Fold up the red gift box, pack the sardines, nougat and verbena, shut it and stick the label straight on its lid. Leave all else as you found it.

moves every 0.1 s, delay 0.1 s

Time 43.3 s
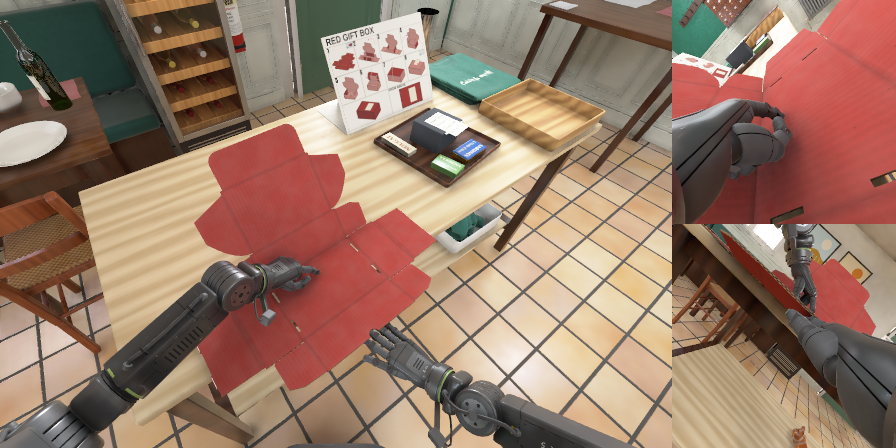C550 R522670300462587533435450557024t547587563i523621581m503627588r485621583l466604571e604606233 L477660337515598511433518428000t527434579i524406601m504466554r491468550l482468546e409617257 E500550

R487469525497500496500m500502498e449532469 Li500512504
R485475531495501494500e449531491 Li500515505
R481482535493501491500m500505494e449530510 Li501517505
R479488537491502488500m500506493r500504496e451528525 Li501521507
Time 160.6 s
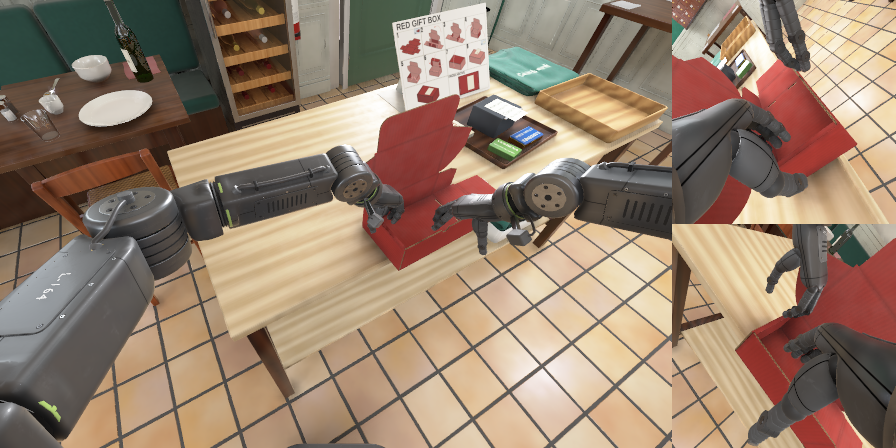C551 R558621341503600496426505568081t512489603i518588605m503590606r489590602l477587586e616547273 L523627353498600500417499445040t513487605i517435605m503434605r490434602l477433592e436575308 E500550

L426495473500489499500e427496477
L417497481499489499500e427493471
L413498484499489499500e429493464
L412499485500488499500e431490458
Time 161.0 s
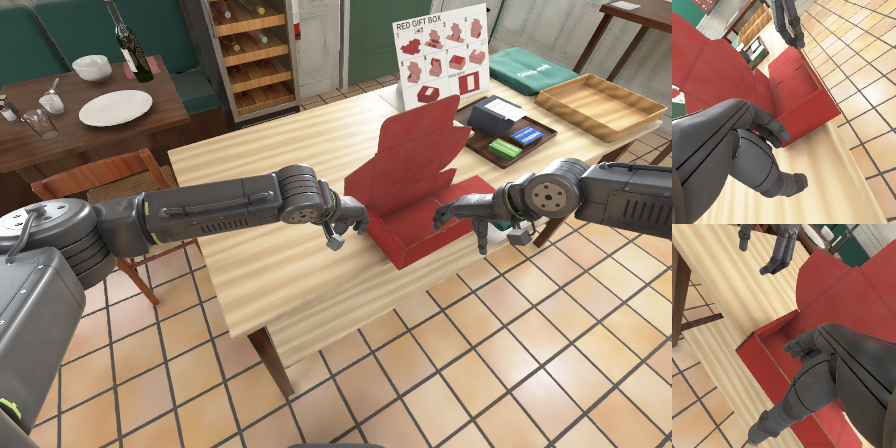C551 R558621341503600497426505568081t512489603i518588605m503590606r489590602l477587586e616547273 L502625344501600502424502435040t513487605i517435605m503434605r490434602l477433592e414574302 E500550

L412498485500488500500
L412498485500488500500
L412498486500489500500
L412498486500489500500
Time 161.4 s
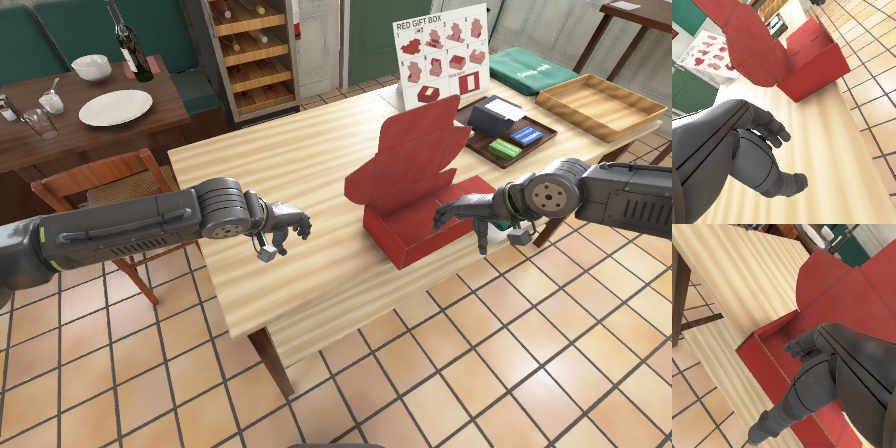C551 R558621341503600497426505568081t512489603i518588605m503590606r489590602l477587586e616547273 L475625341501600502433503425040t513487605i517435605m503434605r490434602l477433592e392571288 E500550

L412498486500489500500
L412498485500488500500
L417498486500489500500
L440498490500492500500
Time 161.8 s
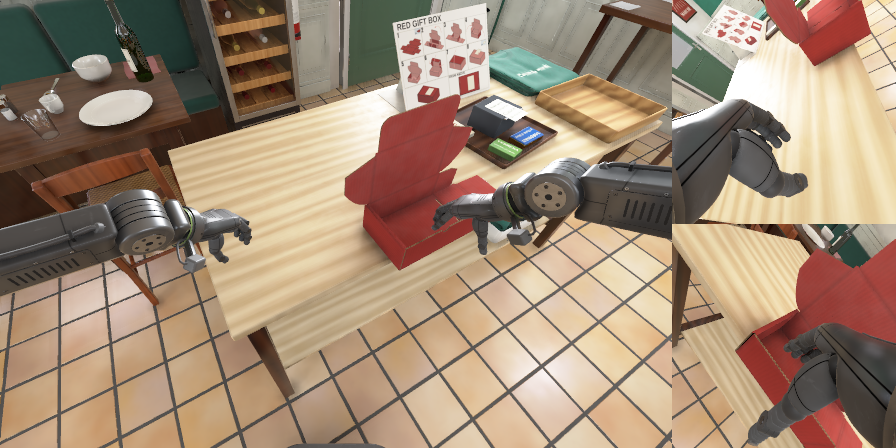C551 R558621341503600497426505568081t512489603i518588605m503590606r489590602l477587586e616547274 L446624337502600503443503418040t513487605i517435605m503434605r490434602l477433592e377565268 E500550

L467499494
hold
hold
hold
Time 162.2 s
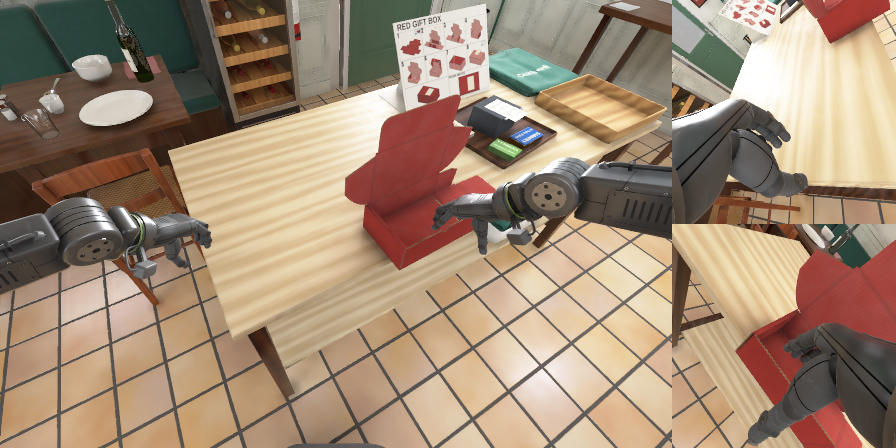C551 R559621342504600497426505568081t512489603i518588605m503590606r489590602l477587586e616547274 L431624335502600503449504414040t513487605i517435605m503434605r490434602l477433592e372561259 E500550

hold
B500499501
B501495503
B502489506
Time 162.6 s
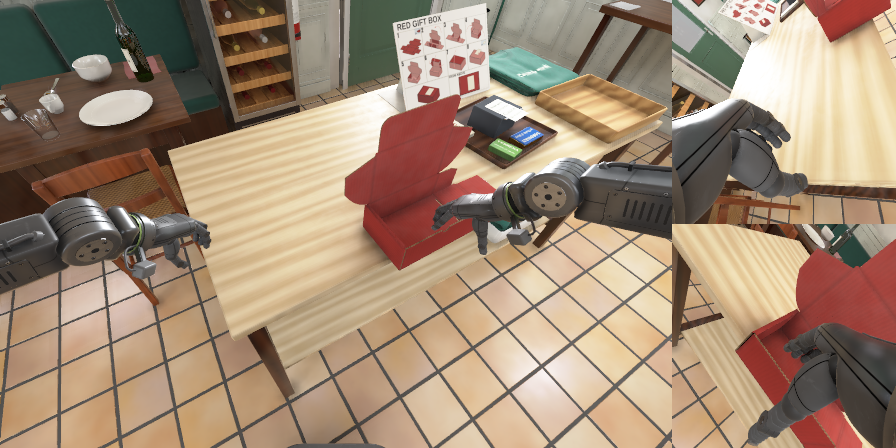C551 R558621341504600497426505568081t512489603i518588605m503590606r489590602l477587586e616547274 L431624335502600503449503414040t513487605i517435605m503434605r490434602l477433592e372561258 E500550

B503483509
B504478512
B505472515
B507466518
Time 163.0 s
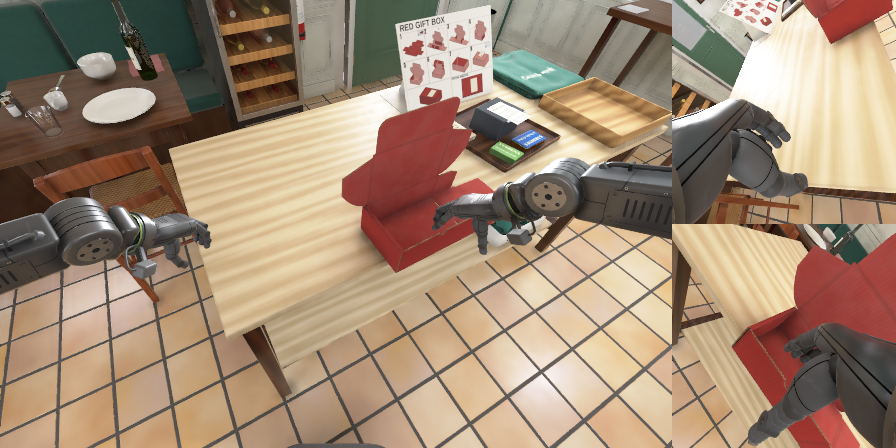C551 R559621341504600497426505568081t512489603i518588605m503590606r489590602l477587586e617547274 L432624335502600503449503414040t513487605i517435605m503434605r490434602l477433592e373561259 E500550

B508461522
B509457524
B509452527
B510447529
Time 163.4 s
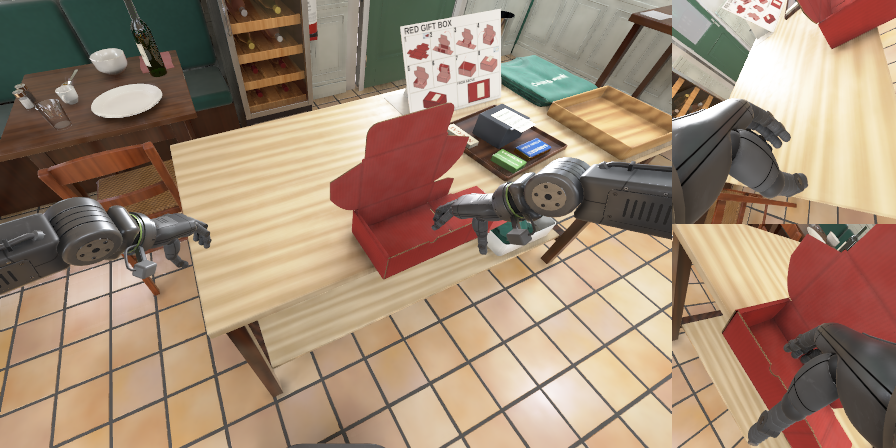C551 R559621342504600497426505568081t512489603i518588605m503590606r489590602l477587586e617547274 L431624335502600503449503414040t513487605i517435605m503434605r490434602l477433592e372561259 E500550

B512443532
B513440533
B513437535
B514433537
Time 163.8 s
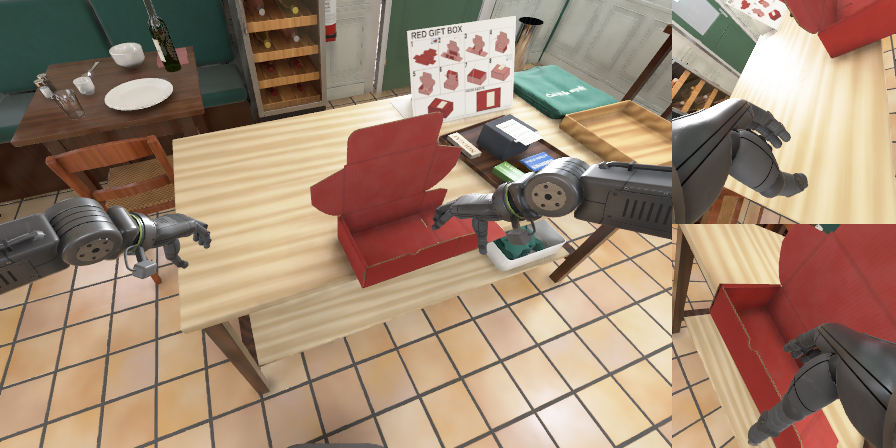C551 R559621342504600497426505568081t512489603i518588605m503590606r489590602l477587586e619547276 L431624335502600503449503414040t513487605i517435605m503434605r490434602l477433592e375561258 E500550

B515431538
B515429539
B515428540
B516426541
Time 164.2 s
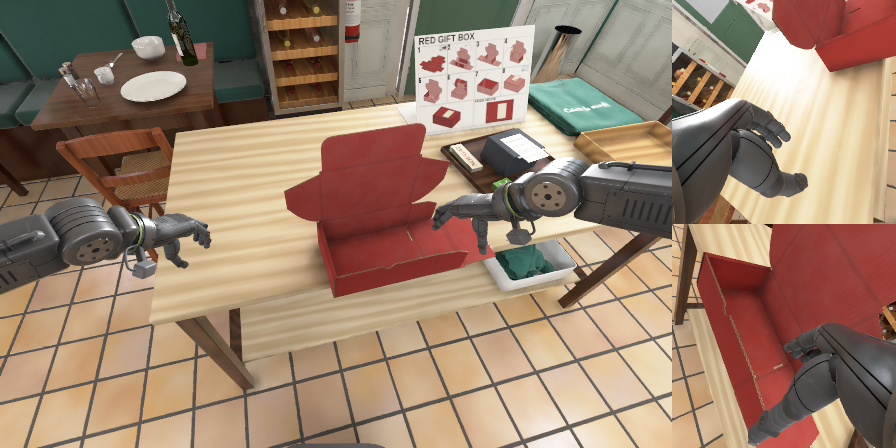C551 R558621342504600497426505568081t512489603i518588605m503590606r489590602l477587586e616547274 L431624335502600503449503414040t513487605i517435605m503434605r490434602l477433592e372561259 E500550

B516426541
B516425542
B516426542
B516426541
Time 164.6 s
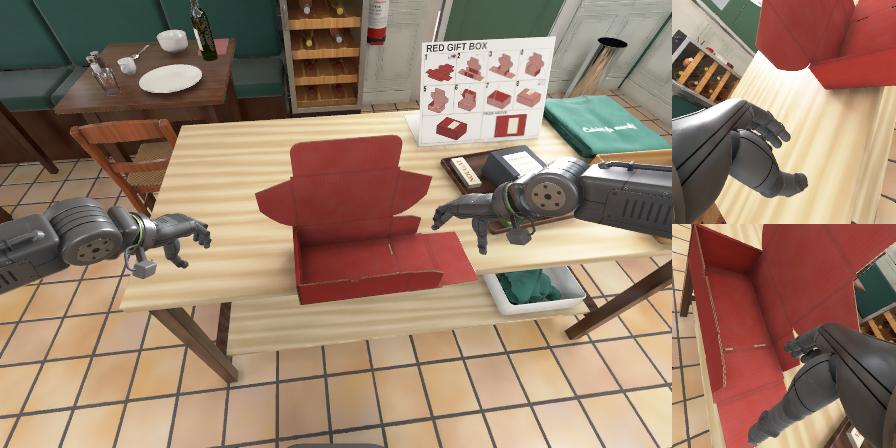C551 R558621342504600497426505568081t512489603i518588605m503590606r489590602l477587586e616547274 L431624335502600503449503414040t513487605i517435605m503434605r490434602l477433592e372561259 E500550

B515428540
B515429539
B515431538
B514434537
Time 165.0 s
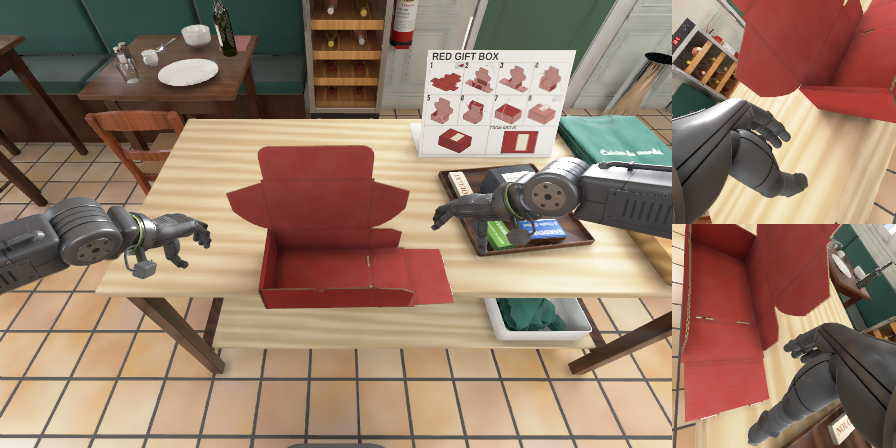C551 R558621342504600497426505568081t512489603i518588605m503590606r489590602l477587586e616547274 L431624335501600503449503414040t513487605i517435605m503434605r490434602l477433592e372561259 E500550

B513437535
B512440533
B512444531
B511448529
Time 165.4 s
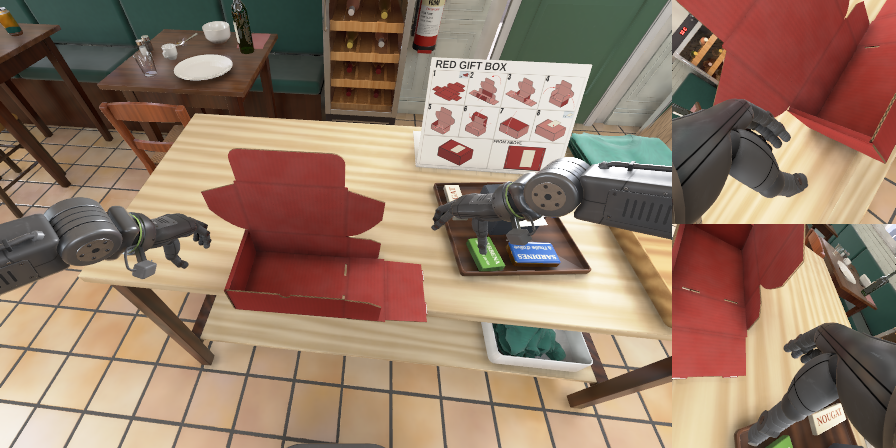C551 R558621341504600497426505568081t512489603i518588605m503590606r489590602l477587586e616547274 L431624335501600503449503414040t513487605i517435605m503434605r490434602l477433592e372561258 E500550

B510452527
B508457524
B507462521
B506467518
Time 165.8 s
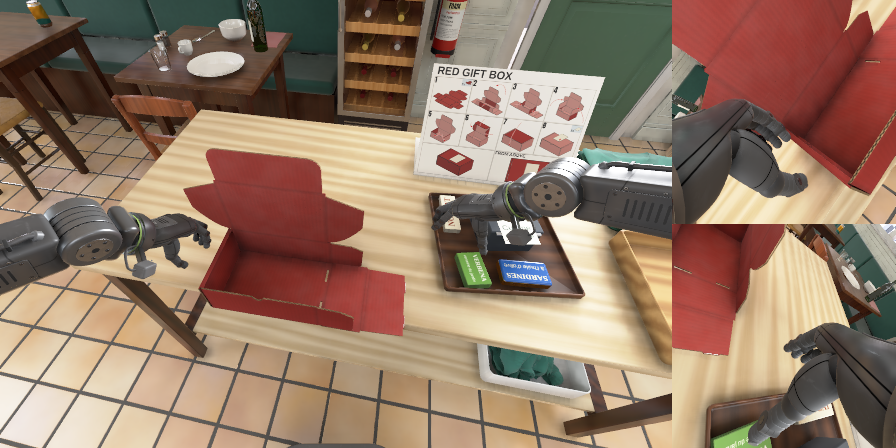C551 R558621341503600496426505568081t512489603i518588605m503590606r489590602l477587586e616547274 L431624335501600503449503414040t513487605i517435605m503434605r490434602l477433592e371561258 E500550

B506472515
B504478512
B503484509
B502490506
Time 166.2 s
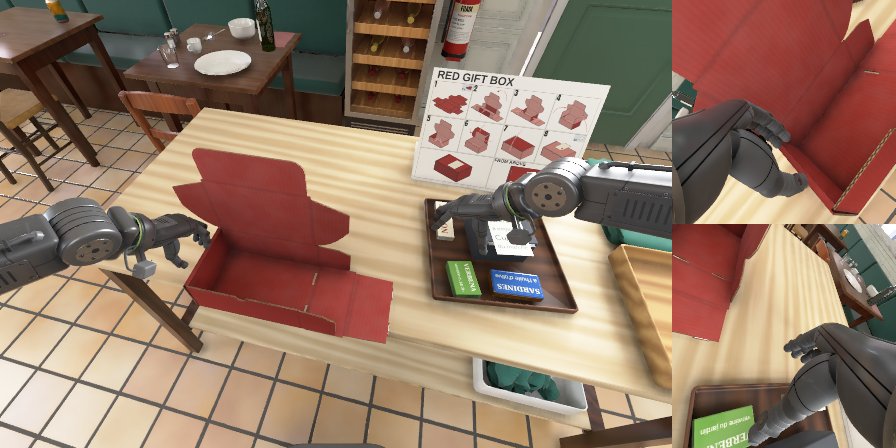C551 R558621341503600496426505568081t512489603i518588605m503590606r489590602l477587586e616547274 L431624335501600503449503414040t513487605i517435605m503434605r490434602l477433592e372561258 E500550

B501495503
hold
hold
hold
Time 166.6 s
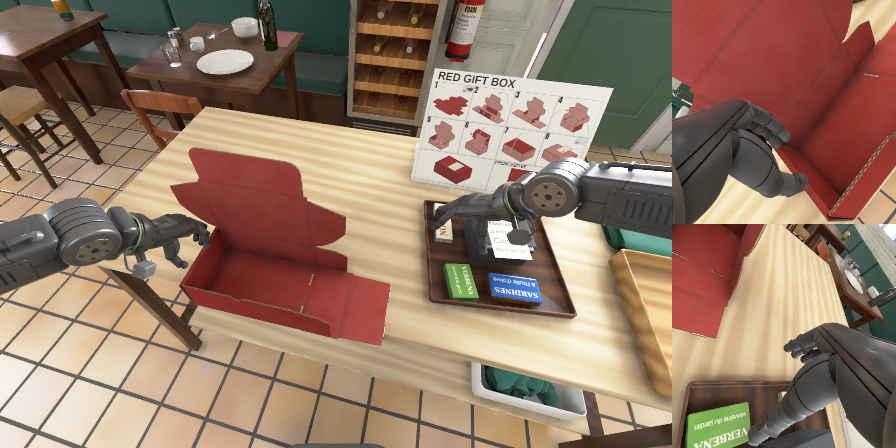C551 R558621341504600497426505568081t512489603i518588605m503590606r489590602l477587586e616547274 L431624335501600503449503414040t513487605i517435605m503434605r490434602l477433592e372561258 E500550

hold
hold
Re501504499
Re503515497
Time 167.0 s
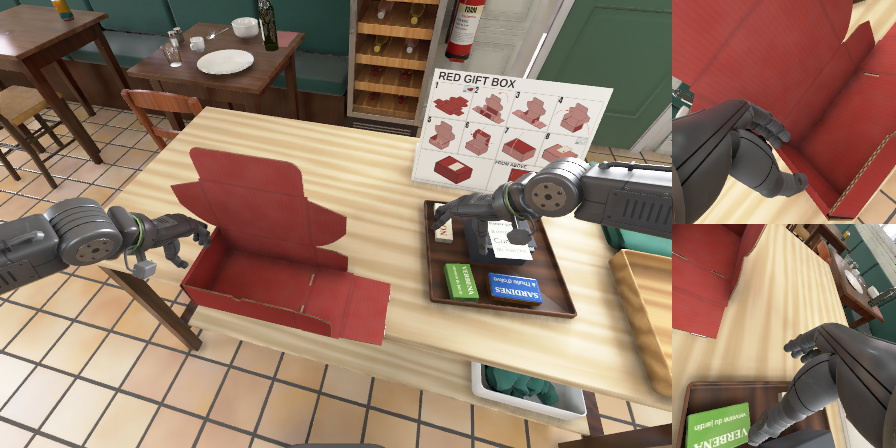C551 R558621341504600497426505568081t512489603i518588605m503590606r489590602l477587586e616547274 L431624335502600503449503414040t513487605i517435605m503434605r490434602l477433592e372561258 E500550

Re504525493 Le500501500
Re504530492
Re503531492
Re502530492
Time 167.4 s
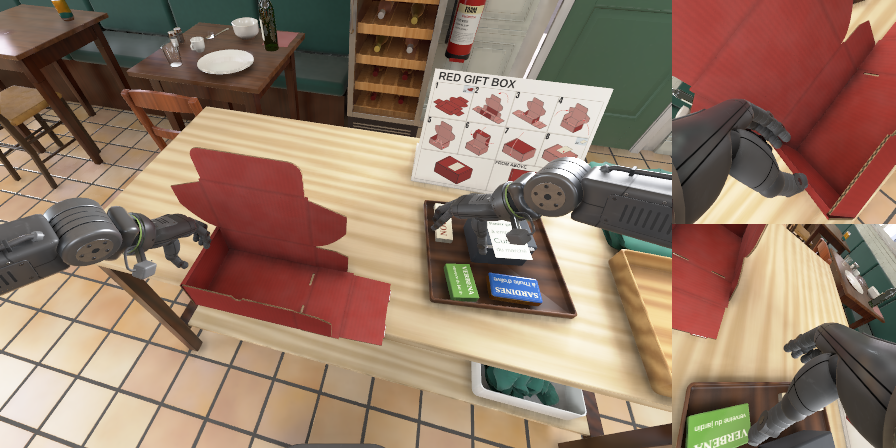C551 R558621341504600496426505567081t512489603i518588605m503590606r489590602l477587586e617553272 L431624335502600503449503414040t513487605i517435605m503434605r490434602l477433592e372561258 E500550

Re500531493
Re499533492
Re498532492
Re496533493
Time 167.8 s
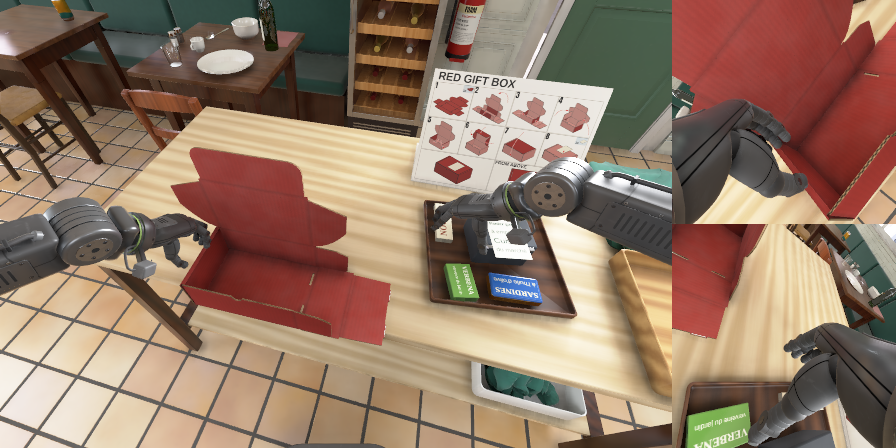C551 R558621341504600496426505567081t512489603i518588605m503590606r489590602l477587586e618563269 L431624335502600503449503414040t513487605i517435605m503434605r490434602l477433592e372561258 E500550

Re494534493
Re492536493
Re489538494
Re486541494
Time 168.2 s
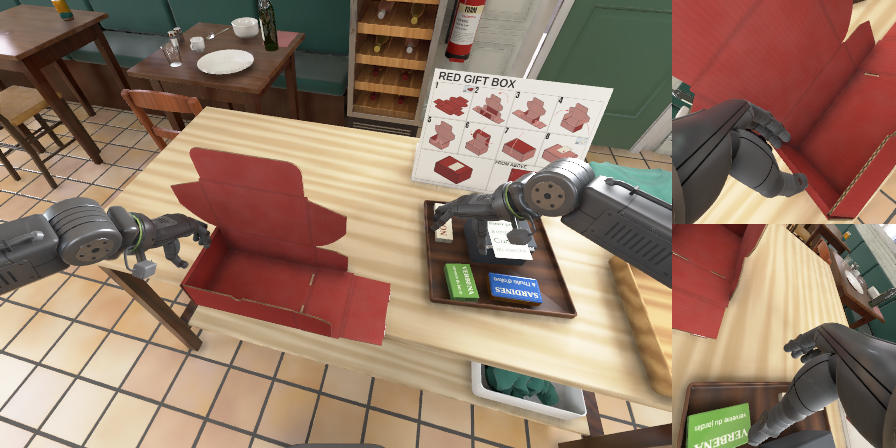C551 R558621341503600497426505567081t512489603i518588605m503590606r489590602l477587586e616577266 L431624335502600503449503414040t513487605i517435605m503434605r490434602l477433592e372561258 E500550

Re481544494
Re479542495
hold
hold
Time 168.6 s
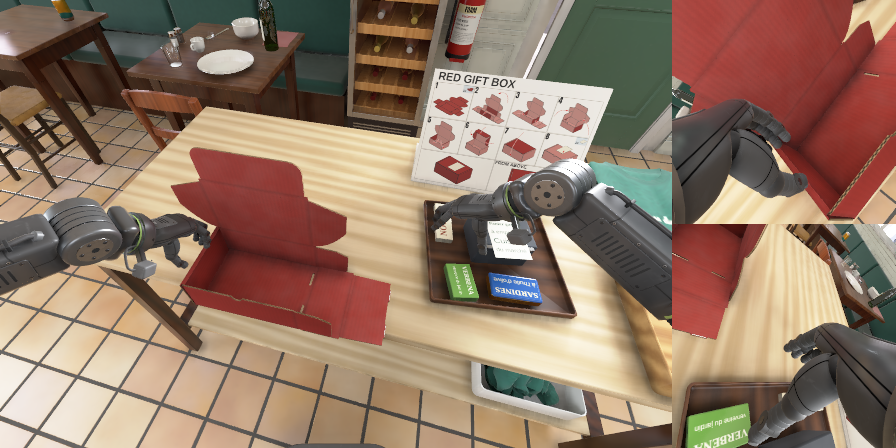C551 R558621341503600497426505567081t512489603i518588605m503590606r489590602l477587586e611587265 L431624335502600503449503414040t513487605i517435605m503434605r490434602l477433592e372561258 E500550

hold
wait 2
Rt501500500
Rt517510502i501508497m500503499r500501500
Rt542535496i502516492m500514497r499507498l499503498
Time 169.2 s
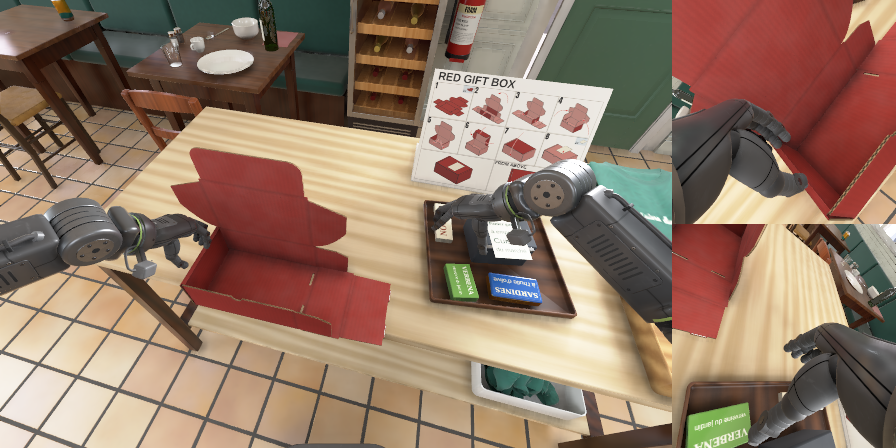C551 R558621341504600497426505568081t512489603i518588605m503590606r489590602l477587586e609590264 L431624335502600503449503414040t513487605i517435605m503434605r490434602l477433592e372561258 E500550

Rt550561481i504527482m500526491r498514494l496506496
Rt531576465i504526480m500533484r497520489l493512491
Rt500569461i503520483m500521488r497520487l491514488
Rt484544474i502509491m500511491r498514490l493513487
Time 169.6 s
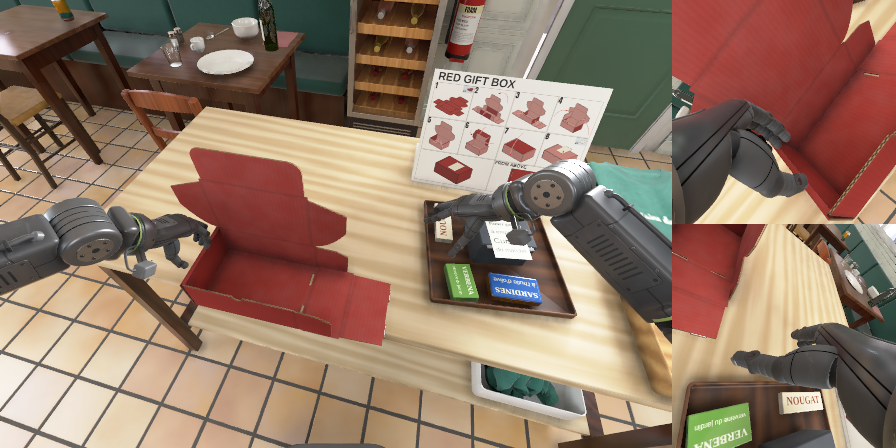C551 R558621342504600497426505568058t565542589i521611592m503614598r488603597l474591584e609590264 L431624335502600503449503414040t513487605i517435605m503434605r490434602l477433592e372561258 E500550

Rt485519489m500505495
Rt492503502i501496504m500494505r500499500l498502497
Rt494494509i501490509m500452517r501473514l500491507
Rt489488513i501480515m501414497r504430505l506457515
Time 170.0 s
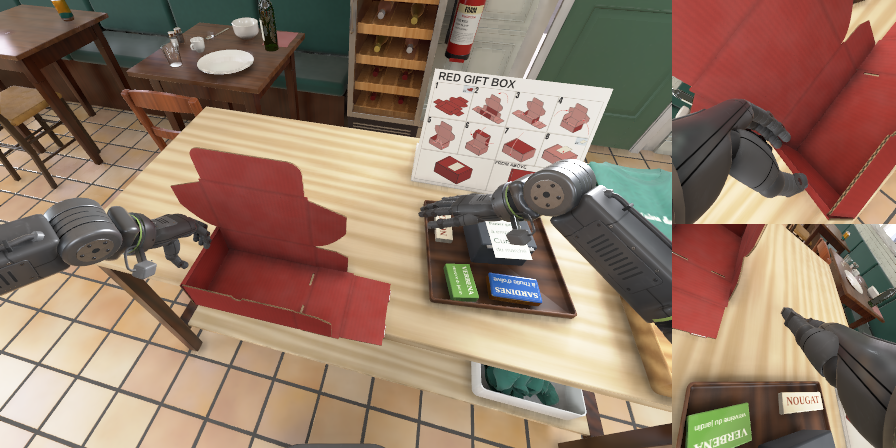C551 R558621342504600497426505568025t551585564i523619584m503626589r486616587l467603573e609590264 L431624335502600503449503414040t513487605i517435605m503434605r490434602l477433592e372561258 E500550

Rt481484513i501480514m501419462r506419470l513433493
Rt482488508i501485509m502453449r505443450l513440465
Rt487492504r502479459l511470458
Rt494498499i500494502l505496474
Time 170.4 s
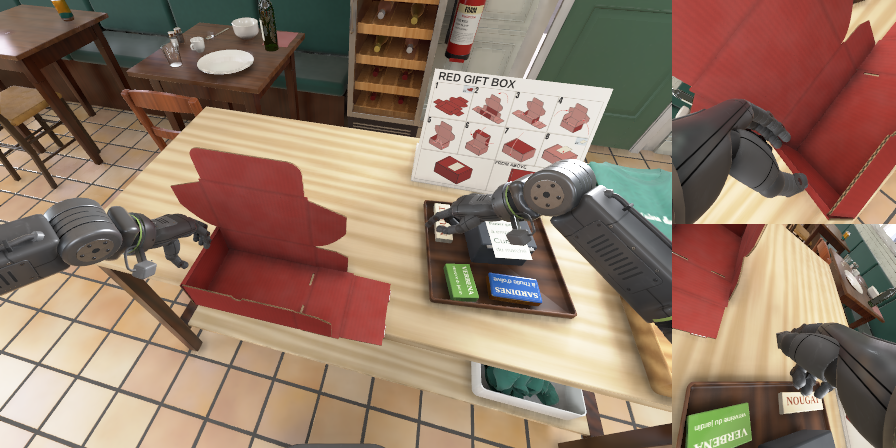C551 R558621342504600497426505568000t531569579i524597600m505533561r492531560l481532562e609590264 L431624335502600503449503414040t513487605i517435605m503434605r490434602l477433592e372561258 E500550

Rt498498500m500500496r500500495
R498502498501499502500t500498500r500501496l500500497 L502500500t500504500i500497500m500497500r500497500l500496500
R487512495504494508500 L507503504500498500500t500509500i500491500m500491500r500491500l501493500
R476524491507488515500r500501498l500500499 L512506509500496500500t500513500i500487500m500488500r500487500l500490499
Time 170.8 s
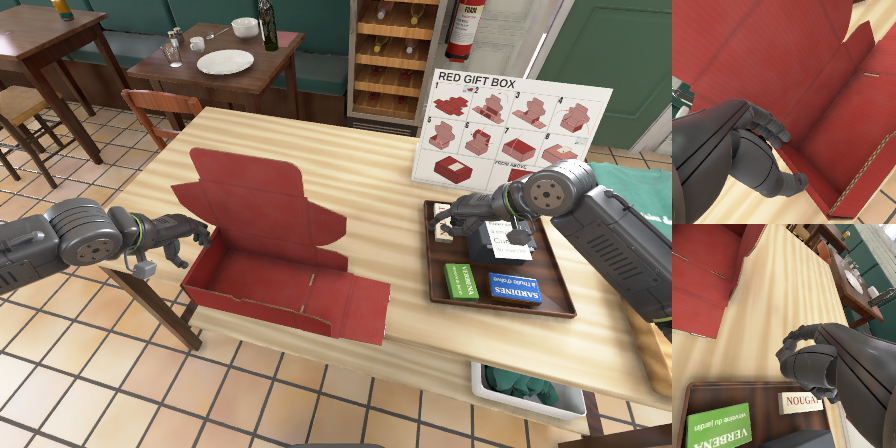C551 R558621341503600497426505567000t527567579i524592601m505533554r492531551l482531547e609590264 L431624335502600503449503414041t513487605i517434605m503434605r490434602l477432592e372561258 E500550

R467533489509483521500 L516508512500494500500m500490500
R464537488510481523500 L518509514500494500500l500496499
R463538489511481524500 L519509514501494500500l500497499
R465535490510483523500 L518509513501494500500
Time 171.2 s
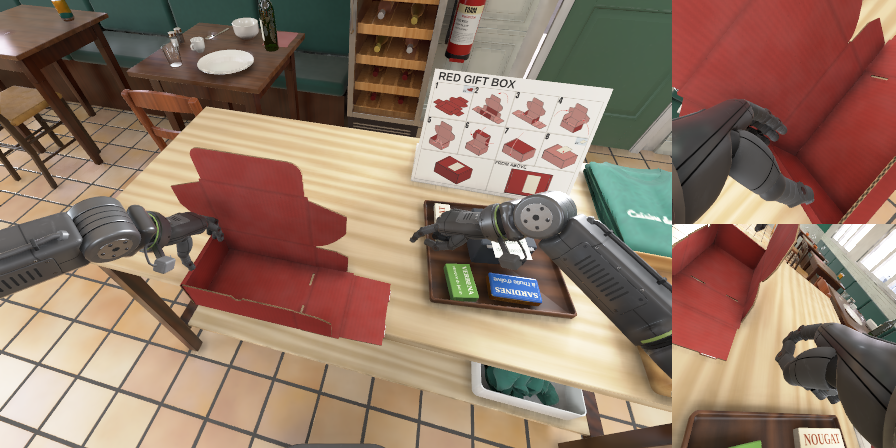C551 R549630339484599504417485554000t528566580i524592601m505533554r492532549l482531546e607597260 L436627339501600503454503412065t513499605i517422606m503422605r490421602l477422591e374564264 E500550

R475524492508489517500 L513506509
hold
R495503497502498503500 L502500501500499500500
hold
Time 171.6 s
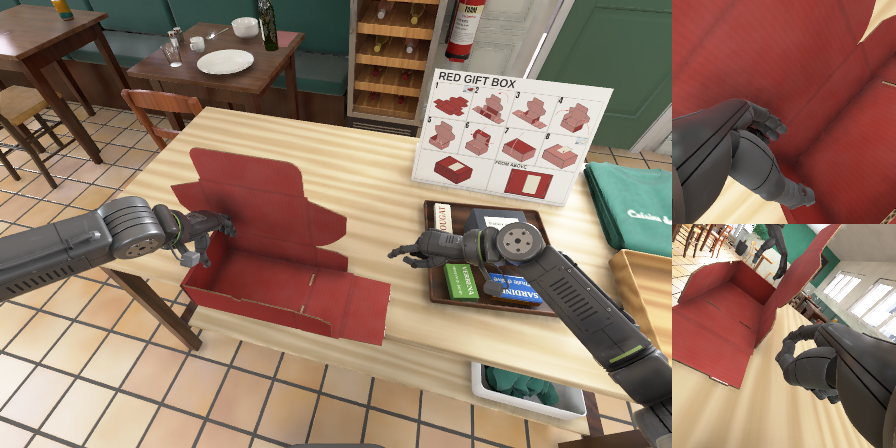C551 R539639337463593509416463539000t528566580i524592601m505533554r492532549l482531546e600605256 L440629342501600503458503409066t513500605i517422606m503421605r490421602l477420590e377568268 E500550

R500500499
hold
R496507503500499500500 L500510499
R489517509499498501500 L500527498
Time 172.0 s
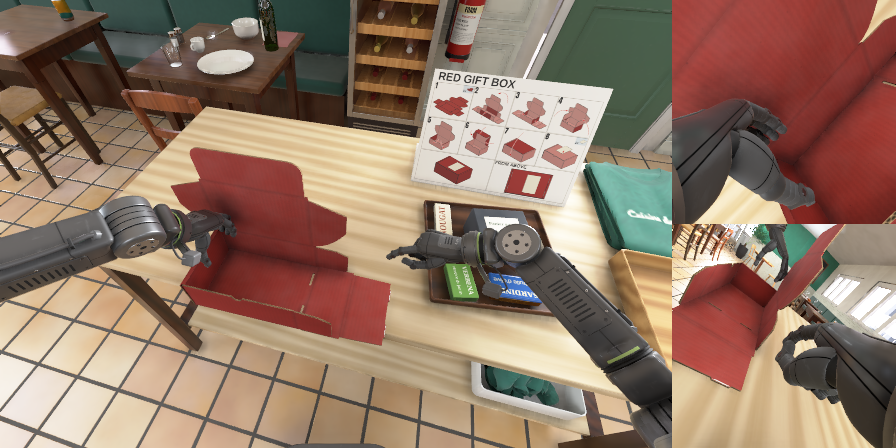C551 R538639337463592509416462538000t528566580i524592601m505533554r492532549l482531546e600606256 L440629342501600503459503409066t513500605i517422606m503421605r490421602l477420590e377568269 E500550

R483527514499498502500 L500543498e507515506
R479532517499497502500 L500551498
R478533518500497502500 L500553498
R477533517500497502500 L501553497
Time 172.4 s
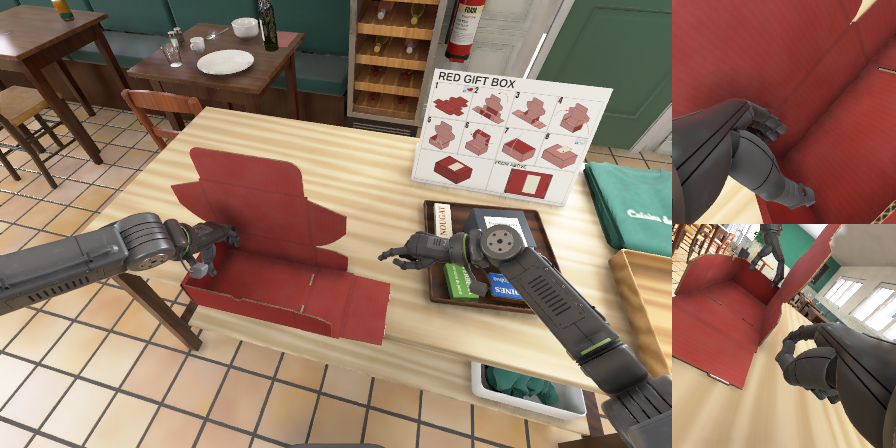C551 R534646341461592507416461537000t528566580i524592601m505533554r492532549l482531546e594609261 L440640342501600503459503409066t513500605i517421605m503421605r490421602l477420590e379572270 E500550

R472529514 L501546498
R466523511500499501500 L500535498
R462513504 L500521498
R462505493502501498500
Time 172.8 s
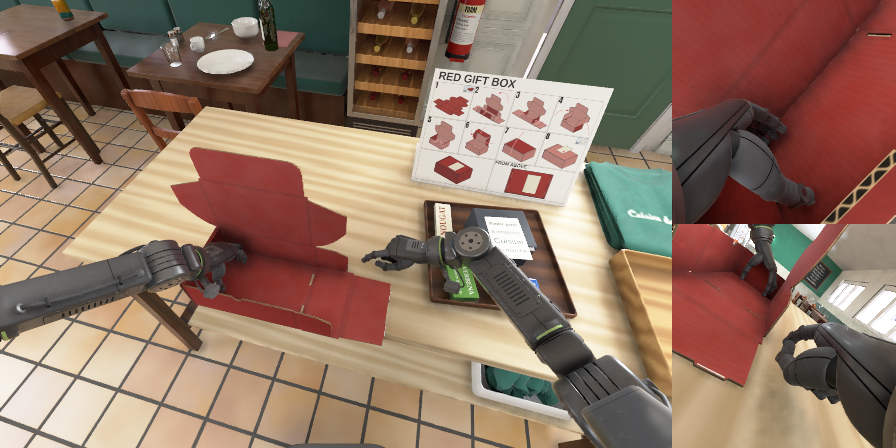C551 R525656346459591506415459535000t528566580i524592601m505533554r492532549l482531546e583612268 L440655342501600503458503409067t513501604i517421605m503421605r490421602l477420590e383579271 E500550

R467498482503502495500
R471495471505503492500
R473494466504506491500 Lt502498501
R471494465503509492500
